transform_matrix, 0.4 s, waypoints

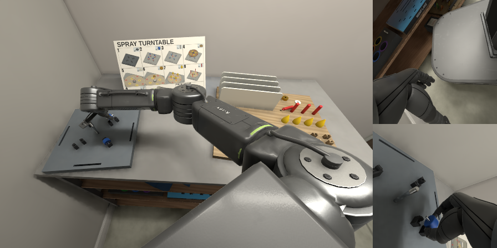R 651 19 893, 8 -25 -96, 95 30 0, 12, tips 13 22 104, 12 56 105, 6 38 52, -9 35 47, -18 35 43. L 110 258 432, -30 35 -89, -57 68 46, 81, tips 13 10 103, 18 -89 104, 3 -90 105, -11 -90 102, -24 -88 86. Base. Head -32 52. Camera 117 -39 1376, 52 -33 -79, -53 -85 0
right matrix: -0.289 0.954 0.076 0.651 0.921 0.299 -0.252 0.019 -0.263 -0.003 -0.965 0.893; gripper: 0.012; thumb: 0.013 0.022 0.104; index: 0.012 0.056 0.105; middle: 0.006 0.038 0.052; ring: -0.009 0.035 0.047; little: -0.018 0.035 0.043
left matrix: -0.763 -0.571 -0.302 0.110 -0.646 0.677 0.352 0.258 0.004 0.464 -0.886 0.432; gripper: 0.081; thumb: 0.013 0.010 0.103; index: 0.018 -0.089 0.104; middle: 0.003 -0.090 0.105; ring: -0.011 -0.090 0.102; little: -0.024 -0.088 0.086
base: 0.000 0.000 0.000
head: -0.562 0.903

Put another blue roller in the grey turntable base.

right matrix: -0.289 0.954 0.076 0.650 0.920 0.299 -0.252 0.017 -0.263 -0.003 -0.965 0.893; gripper: 0.000; thumb: 0.014 0.034 0.101; index: 0.014 0.043 0.102; ring: -0.009 0.036 0.047
left matrix: -0.763 -0.571 -0.302 0.110 -0.646 0.676 0.354 0.258 0.002 0.465 -0.885 0.432
